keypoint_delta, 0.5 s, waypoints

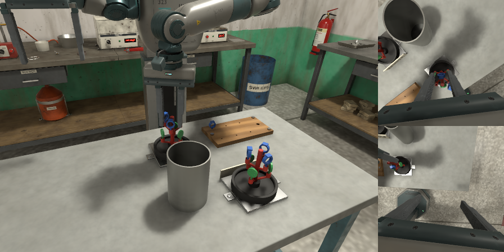R -356 182 655, 0 100 0, -95 0 -32, 128. L -45 352 619, 0 100 0, -100 0 9, 42. Base. Camera 480, 1 51 86, 100 -2 0

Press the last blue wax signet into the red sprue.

R500500499500501500500501500 L524468527501499496501499506 B500500500
